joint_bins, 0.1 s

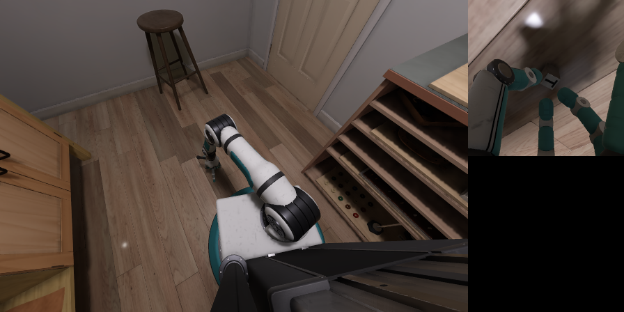R joints -26 82 76 0 21 101, 544 235 49, 0 0 -100, 25 -97 0, 27, tips 0 -21 145, 110 -36 132, 13 18 146, -13 18 146, -110 -36 132. Torso joints 188. Base. Head -10 60. Camera 8 176 1117, 49 -9 -87, -17 -98 0

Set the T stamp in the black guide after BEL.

128 130 127 128 128 128 48 128 128 128 128 128 128 128 128 128 128 128 128 128 128 128 128 128 128 128 128 128
